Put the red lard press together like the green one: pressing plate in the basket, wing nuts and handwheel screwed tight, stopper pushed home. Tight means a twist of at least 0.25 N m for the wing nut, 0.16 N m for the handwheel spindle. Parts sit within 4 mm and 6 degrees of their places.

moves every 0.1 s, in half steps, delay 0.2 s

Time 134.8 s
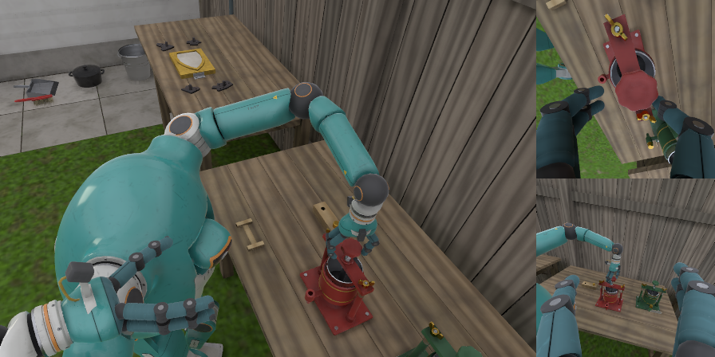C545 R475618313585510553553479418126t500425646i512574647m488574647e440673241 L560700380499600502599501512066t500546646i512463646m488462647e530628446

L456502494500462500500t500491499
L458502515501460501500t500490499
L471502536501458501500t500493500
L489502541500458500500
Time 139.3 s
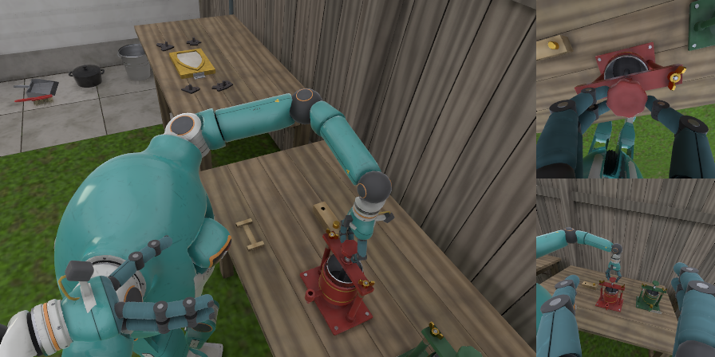C545 R475618313584510553553479418126t500425646i512574647m488574647e440673241 L565702387498600502515503401045t500534645i512471647m488473647e531635451

L504490496t500502500i500498500m500498500
L504484496t500503500i500497500m500497500
L501476499499504499500t500504500i500497500m500497500
L500464511495508487500t500506500i500491499m500491499
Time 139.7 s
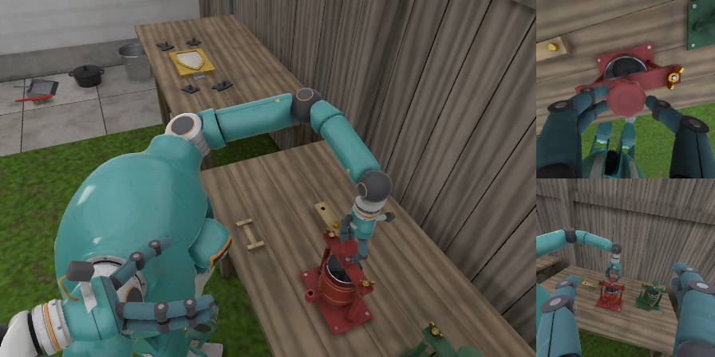C545 R475618313585510553553479418126t500425646i512574647m488574647e440673241 L565700386499600502513502401051t500536645i512468647m488468647e531634451

L499460527491516475500t500503500i500492499m500491499
L500466547489526459500i500495499m500494499
L502478562490536447500t500500501
L502488574497542442500m500501500
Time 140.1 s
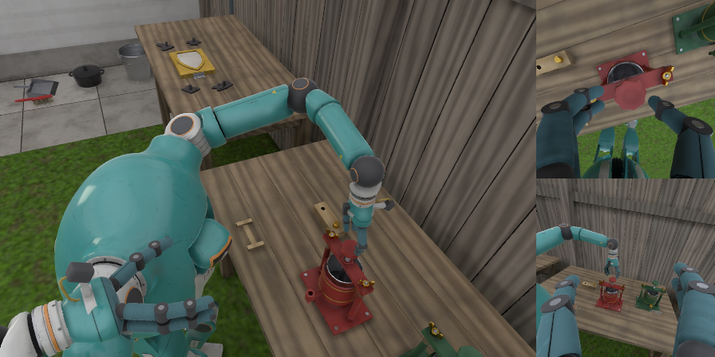C545 R475618313584510553553479418126t500425646i512574647m488574647e440673241 L566694390512599496505496400062t500540645i512461647m488461647e529631458

L502496582507544443500
L504508592523548455500
L507518603539552471500e441506574
L510534609546552489500e448504558
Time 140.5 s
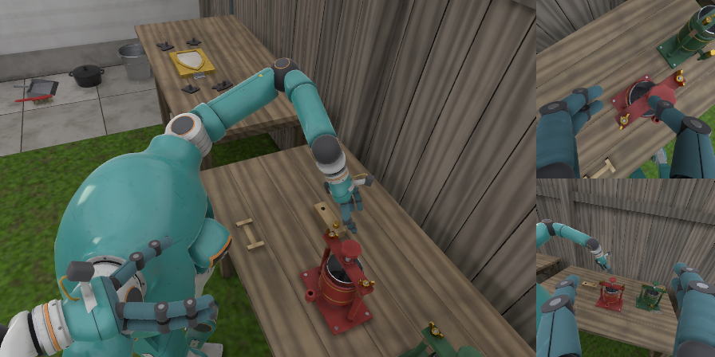C545 R475618313584510553553479418126t500425646i512574647m488574647e440673241 L568692409550585487467505406062t500540646i512461646m488461647e514630487

L512546607548552504500e459508544
L513560597543550524500e481508520
L512570586535546541500
L512588575524542553500
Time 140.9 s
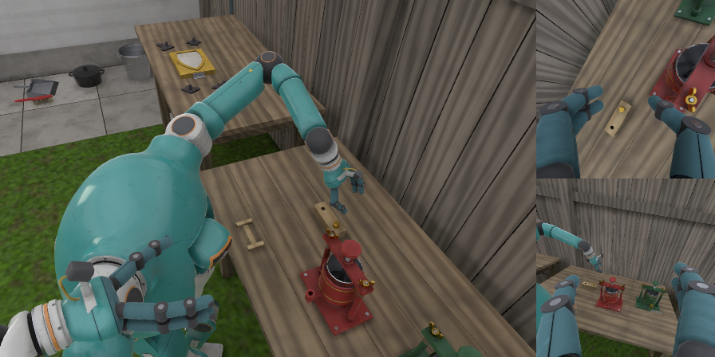C545 R475618313584510553553479418126t500425646i512574647m488574647e440673241 L570699429549587495438530428062t500540646i512461646m488461647e507631495

L512602563514538558500
L510614548507530548500
L507618534502522535500
L503604520501514520500
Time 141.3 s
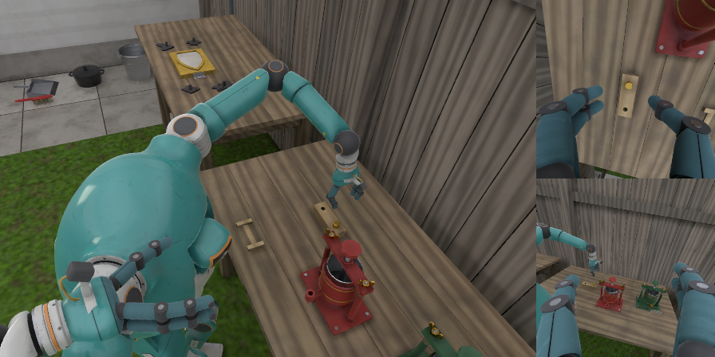C545 R476618313585510553553479418126t500425646i512574647m488574647e439673241 L572719445512599500412511454062t500540646i512461646m488461647e511636493

L500580508500506508500
L500554503e512522490
L500536500
L503516500
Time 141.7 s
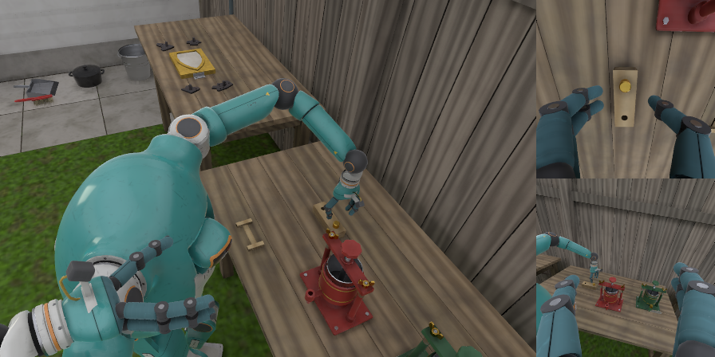C545 R475618313585510553553479418126t500425646i512574647m488574647e440673241 L572741449498600500408498461062t500540646i512461646m488461647e519649487

L500504500
hold
hold
hold
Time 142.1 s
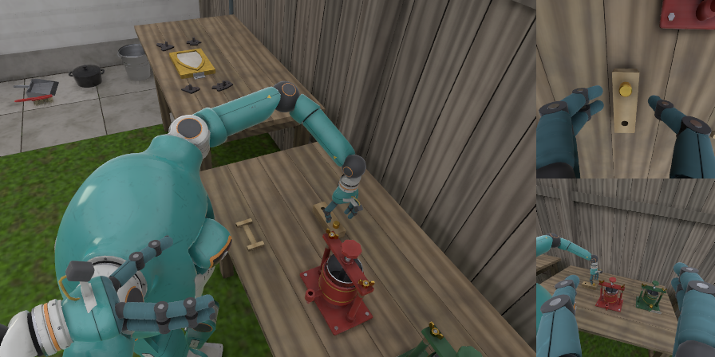C545 R475618313585510553553479418126t500425646i512574647m488574647e440673241 L572743449499600500408499461062t500540646i512461646m488461647e519650487

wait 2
L500510500t500492500i500508500m500508500
L499522501t500488500i500512500m500512500
L499534501t500488500i500512500m500512500
L499540501t500495499i500504500m500504500
L499536501t500483495i500513497m500513497
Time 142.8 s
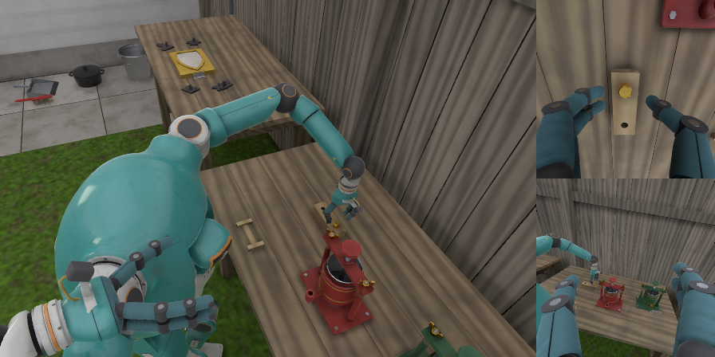C545 R475618313585510553553479418126t500425646i512574647m488574647e440673241 L572745449499600501408499461051t500535646i512466646m488466647e519651487

L500526500t500495499i500503500m500503500
L500514500t500486496i500511497m500511497
Lt500506502i500497501m500496501
hold
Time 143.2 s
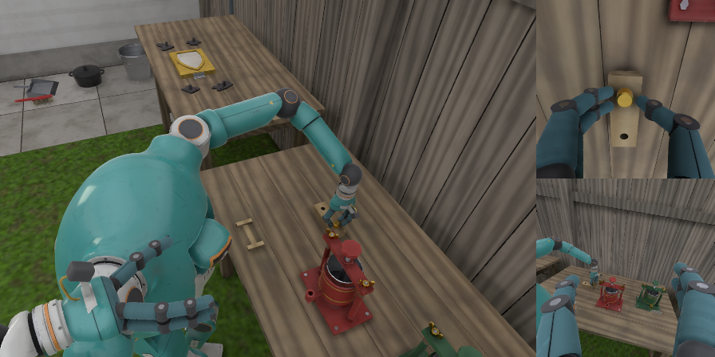C545 R475618313585510553553479418126t500425646i512574647m488574647e440673241 L572753449499600500408499461026t500521643i512477645m488478645e521655486

Lt500509503
Lt500498501i500502501m500503501
Lt500496500m500504500
Lt500495500
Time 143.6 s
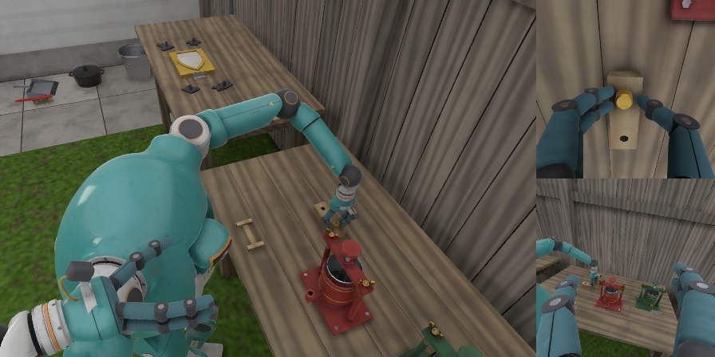C545 R475618313585510553553479418126t500425646i512574647m488574647e440673241 L572753449499600501408499461034t500526645i512475646m488475646e521656486

Lt500495500i500505500m500505500
Lt500495500i500505500
Lt500495500i500505500m500504500
Lt500495500i500505500m500505500
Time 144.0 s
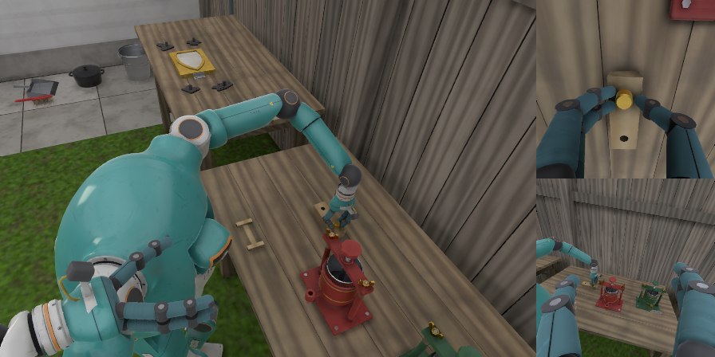C545 R475618313584510553553479418126t500425646i512574647m488574647e440673241 L572753449499600501408499461023t500520645i512480647m488480646e521656486

Lt500501500i500505500m500505500
Lt500501500i500500499m500505500
Lt500495498i500503499m500502499
Lt500487496i500506498m500504498
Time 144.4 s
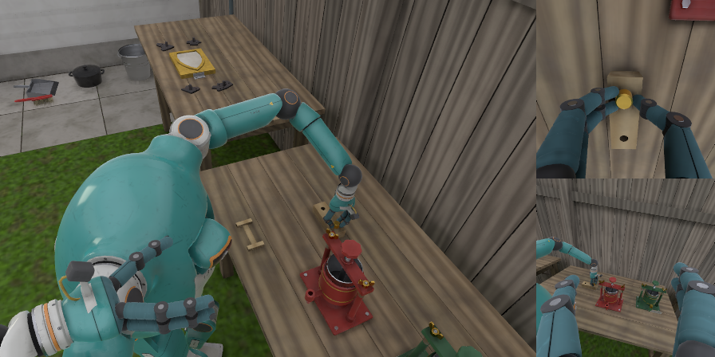C545 R475618313585510553553479418126t500425646i512574647m488574647e440673241 L572753449499600501408499461018t500518646i512484647m488484647e521655486

Lt500484494i500510497m500507497
L500498500t500488495i500508497m500507497
L501486499t500489496i500509497
L501468499t500490496m500508497
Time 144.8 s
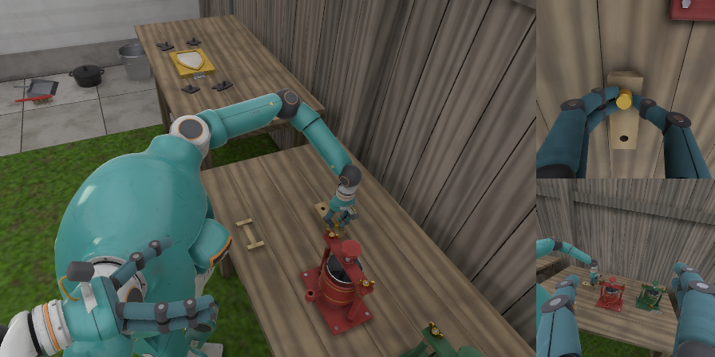C545 R475618313584510553553479418126t500425646i512574647m488574647e440673241 L572753449499600501408499461015t500516645i512484647m488484647e521656486

L499444499500502500500i500510496
L496424496500504500500t500489496i500511496
L484404488500510500500t500487495i500512496m500510497e481444515
L471390475500518500500t500486494i500513495m500511496
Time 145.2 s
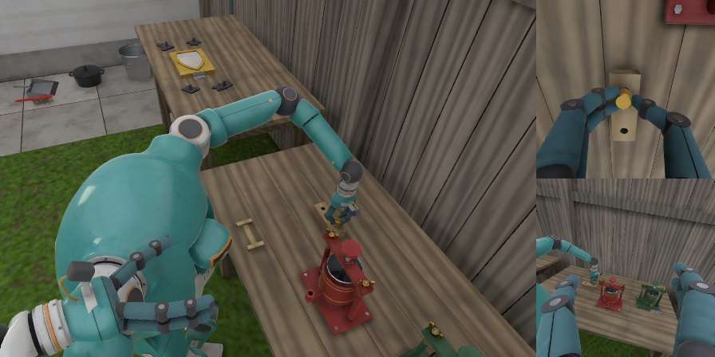C545 R476618313584510553553479418126t500425646i512574647m488574647e440673241 L572745449499600501407499462015t500516645i512484646m488484646e518650488

L459388459500526500500
L449394446499534501500
L444404434500544503500
L441414423501550501500e499456483
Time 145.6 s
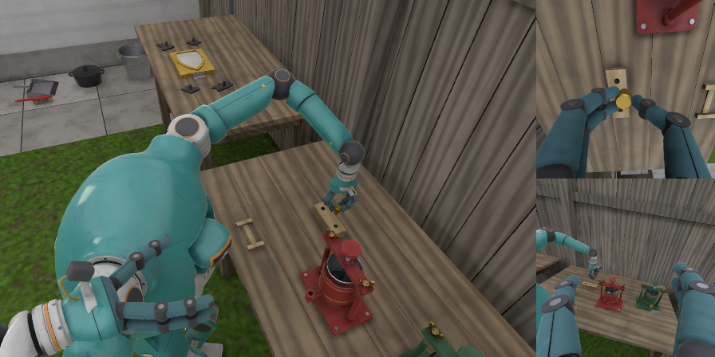C545 R475618313584510553553479418126t500425646i512574647m488574647e440673241 L566724444500600500404500474014t500516645i512484646m488484646e514640491

L443426408500554500500
L445438398499558501500
L450456390499562501500
L457472382499564501500e544484427
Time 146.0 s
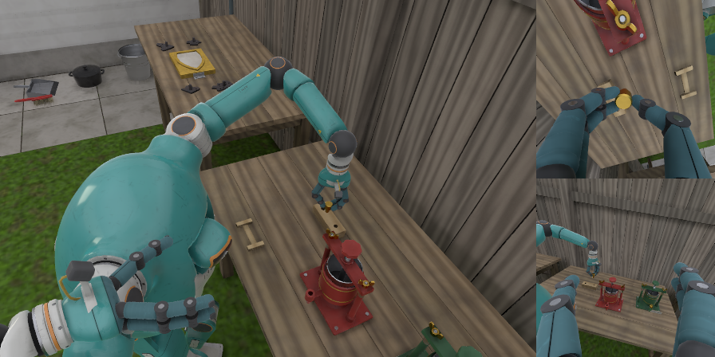C545 R475618313584510553553479418126t500425646i512574647m488574647e440673241 L554705427500600501400500509014t500516645i512484646m488484646e514631488

L467494378499564501500e551492411
L476516376499564501500e554508399
L487546386500558500500e552530401
L496572400500550500500e545544405
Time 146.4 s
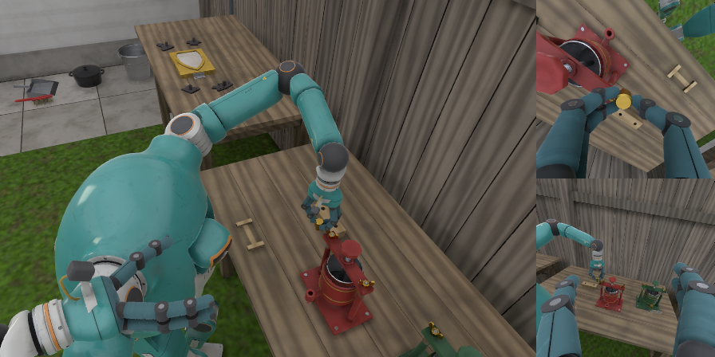C545 R475618313585510553553479418126t500425646i512574647m488574647e440673241 L544699403499600500416499554014t500516645i512484646m488484646e522628473

L501598424499538501500e537558422
L504606446497526500500e527564443
L503598470499514499500e517558464
L502578489e508546480
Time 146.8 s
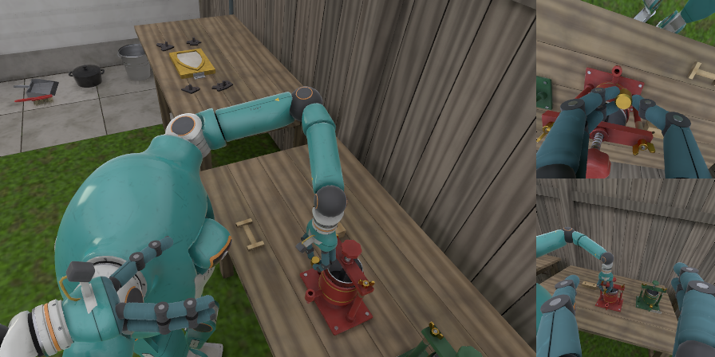C545 R476618313585510552553479418126t500425646i512574647m488574647e440673241 L541714381498600501442498581014t500516645i512484646m488484646e532637452

L500556497e504532493
L500534500e503520497
L500518500e503510500
L501504501e499502501
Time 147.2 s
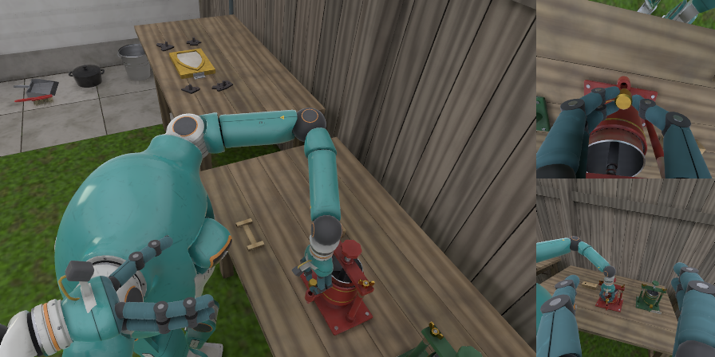C545 R475618313585510553553479418126t500425646i512574647m488574647e440673241 L542732377499600501447499585014t500516645i512484646m488484646e535648446

Le499498501
L500498500
hold
hold
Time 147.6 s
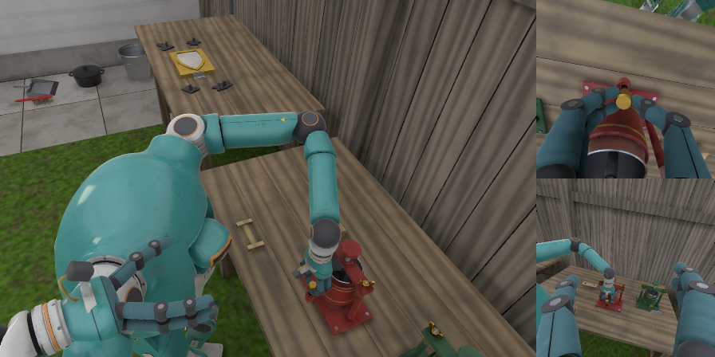C545 R475618313584510553553479418126t500425646i512574647m488574647e440673241 L542733377499600501447499585014t500516645i512484646m488484646e534648446

hold
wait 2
L500506500497500500500
L500512500496500499500
L501516501
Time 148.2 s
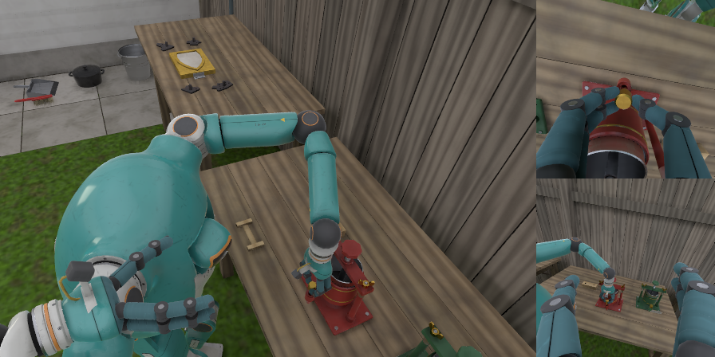C545 R475618313584510553553479418126t500425646i512574647m488574647e440673241 L542733377499600501447499585014t500516645i512484646m488484646e534648446

L501516501
L500518500
L500520500
L500520500
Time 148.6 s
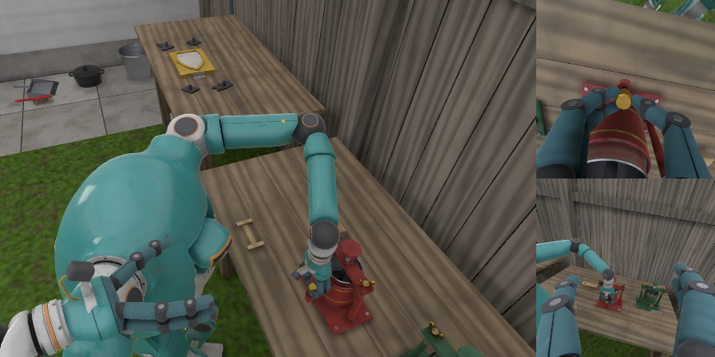C545 R475618313584510553553479418126t500425646i512574647m488574647e440673241 L542737377499600499447501585014t500516645i512484646m488484646e535650447

L500518500
hold
L500502500
hold
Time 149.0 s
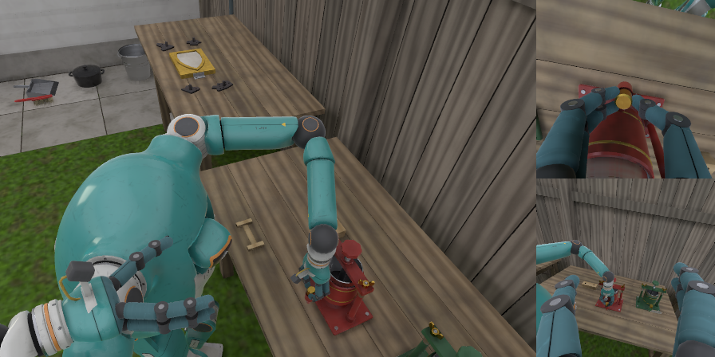C545 R475618313585510553553479418126t500425646i512574647m488574647e440673241 L542741377499600499447501585014t500516645i512484646m488484646e535653446

hold
Lt500493498i500507498m500505498
L500496500t500501500i500501500m500501500
L500494500t500502500i500498500m500498500
L500492500t500502500i500497500m500497500
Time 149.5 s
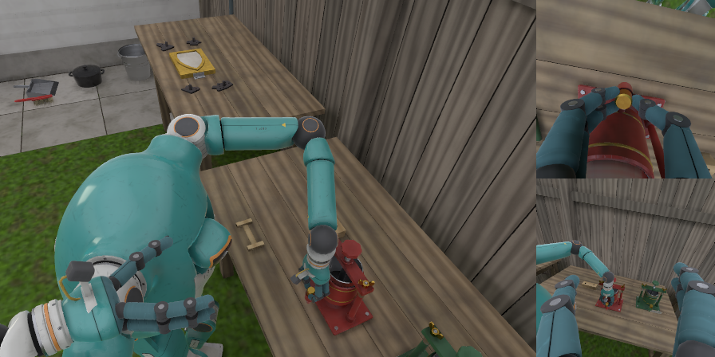C545 R475618313584510553553479418126t500425646i512574647m488574647e440673241 L542741377500600499447501585014t500516645i512484646m488484646e535653446

L501488496t500503500i500496500m500496500
L503480491501500499500t500508500i500492500m500492500
L508476483t500510500i500491500m500491500
L515478473m500492500
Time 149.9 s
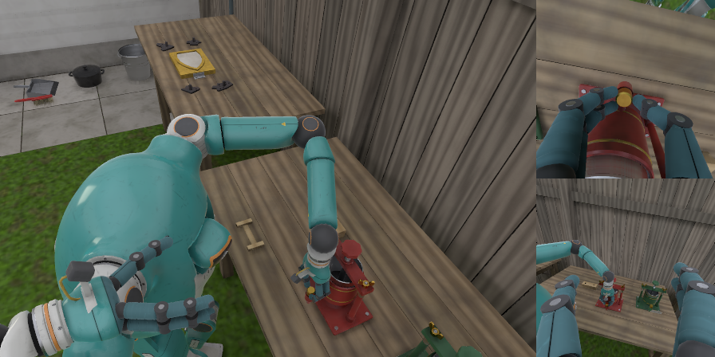C545 R475618313584510553553479418126t500425646i512574647m488574647e440673241 L542739377500600499447501585022t500520646i512480647m488481646e535651446

L518492473
L515506476
L508518486
L504522496
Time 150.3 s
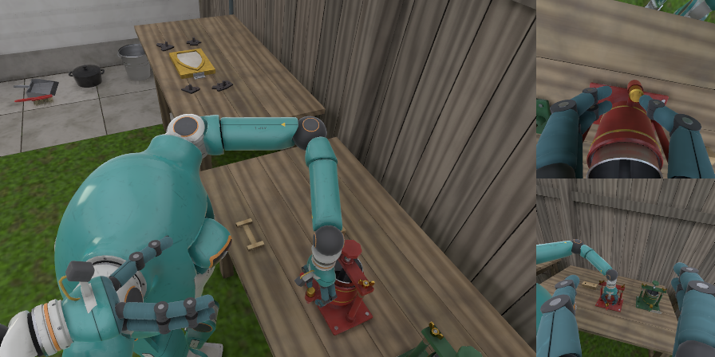C545 R475618313585510553553479418126t500425646i512574647m488574647e440673241 L545736371500600499447501585039t500528646i512472647m488473647e535651441

L501524501
L500530503500500500500
hold
hold
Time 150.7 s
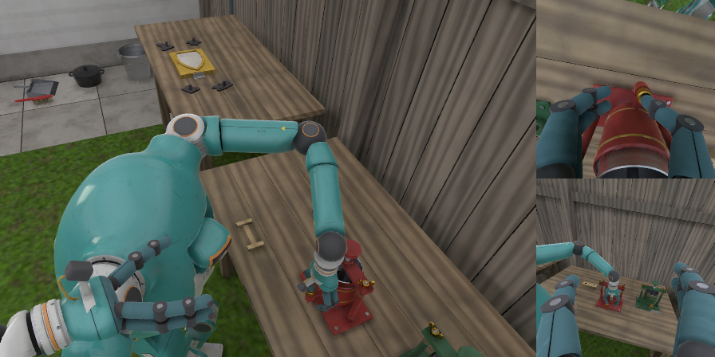C545 R475618313584510553553479418126t500425646i512574647m488574647e439673241 L546737370500600500447500585041t500530645i512472647m488472647e535652439

L501528501
hold
Lt500499502
hold
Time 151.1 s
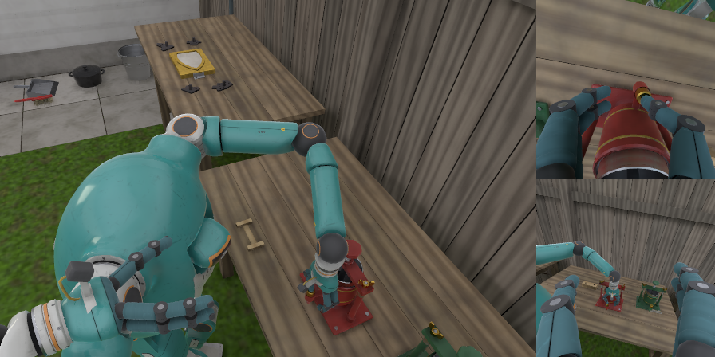C545 R475619313584510553553479418126t500425646i512574647m488574647e440673241 L546737370499600501447498585041t500530644i512472647m488472647e535653438

L500526503t500504502i500494500m500495500
L500514503t500515502i500486500m500486500
L500496503t500524502i500481500m500481500
L499464504t500528501m500484500
L497426509497498494500
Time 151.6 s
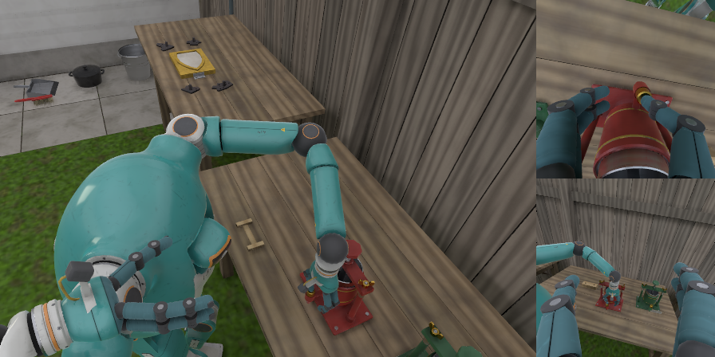C545 R475619313585510553553479418126t500425646i512574647m488574647e440673241 L546737370499600501447498585050t500532645i512465647m488465647e535652439

L494396521498492493500t500503499e488426533
L490386537501484493500t500495500e483418544
L489386553501476490500t500493500e476420560
L488394568500470486500e467426573
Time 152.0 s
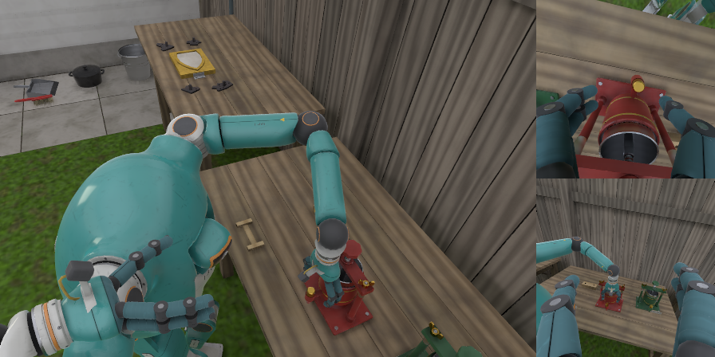C545 R475618313585510553553479418126t500425646i512574647m488574647e440673241 L545724372502600500445501583086t500556646i512453647m488453647e534643443

L491404585499462483500e457430583
L493414595498456479500
L497428605496452477500
L505432609494450475500
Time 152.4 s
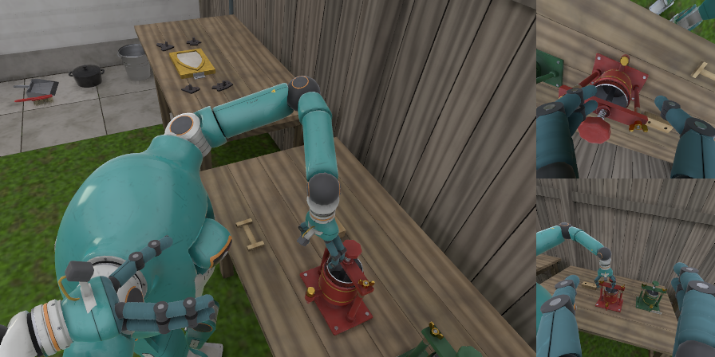C545 R475618313584509553553479418126t500425646i512574647m488574647e440673241 L544700386513599501428509569080t500550646i512453647m488452647e527626459

L512444616491448475500
L518452618488446472500e419490597
L526460618485446472500e415500593
L535464618482446469500e415514585
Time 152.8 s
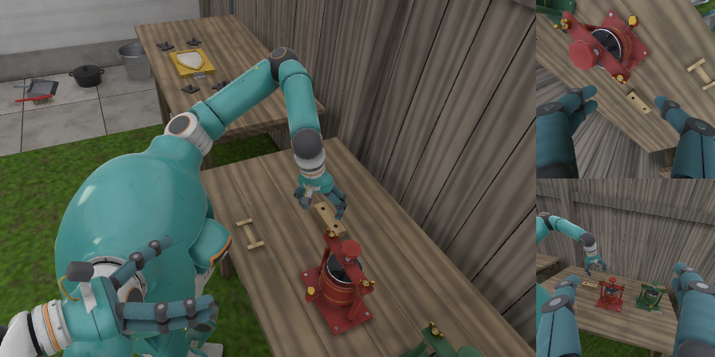C545 R475618313584510553553479418126t500425646i512574647m488574647e440673241 L546684413532595504410529533080t500550646i512453647m488452647e509619486

L543474618479446469500e417528579
L549478615478448468500e419530569
L551482603478456471500e431526550
L551488586479464475500
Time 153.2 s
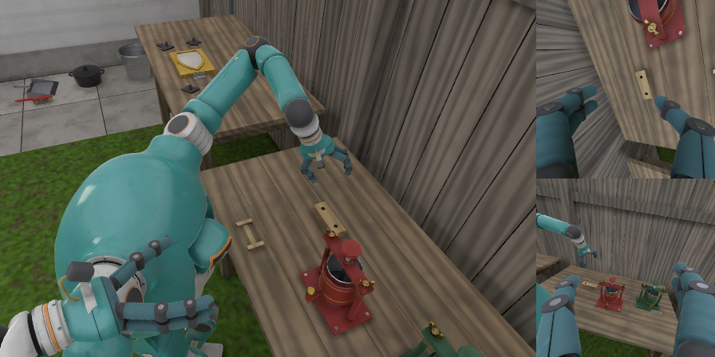C545 R475618313584510553553479418126t500425646i512574647m488574647e440673241 L553677435549587506413549495080t500550646i512453647m488452647e495622500

L540494560484474482500
L527500536491484489500
L513498515496492493500
hold
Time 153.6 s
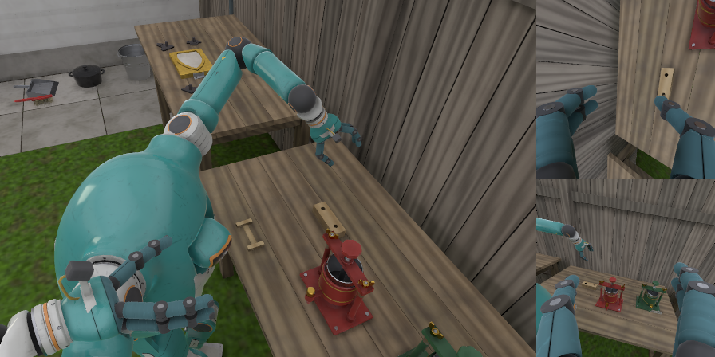C545 R475618313584510553553479418126t500425646i512574647m488574647e439673241 L564674454561579509428560464080t500550646i512453647m488452647e484627509

hold
hold
L500502500
hold
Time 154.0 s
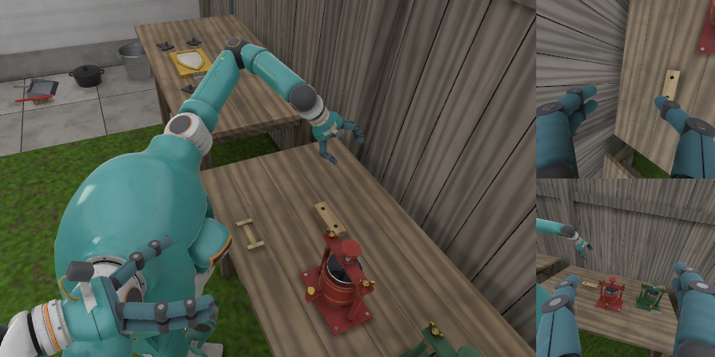C545 R475618313584510553553479418126t500425646i512574647m488574647e439673241 L566674456563577509431561461080t500550646i512453647m488452647e483628509

hold
hold
hold
hold
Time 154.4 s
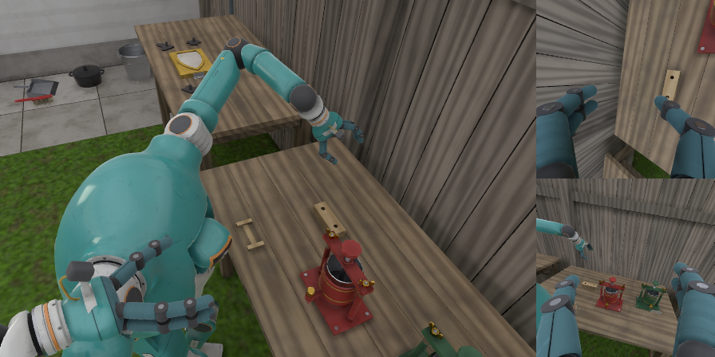C545 R475618313584510553553479418126t500425646i512574647m488574647e439673241 L566674456563577509431561461080t500550646i512453647m488452647e483628509

hold
hold
hold
hold
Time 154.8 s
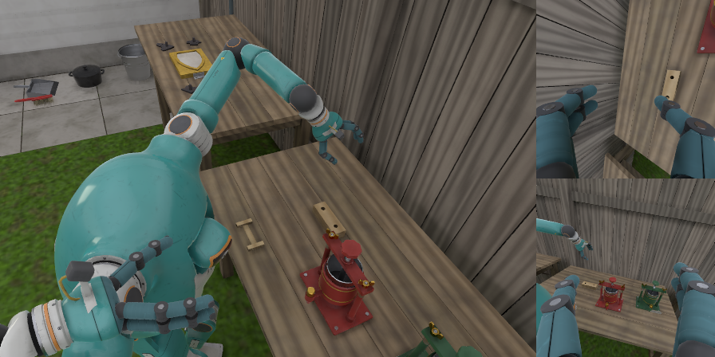C545 R475618313585510553553479418126t500425646i512574647m488574647e439673241 L566674456563577509431561461080t500550646i512453647m488452647e483628509

done
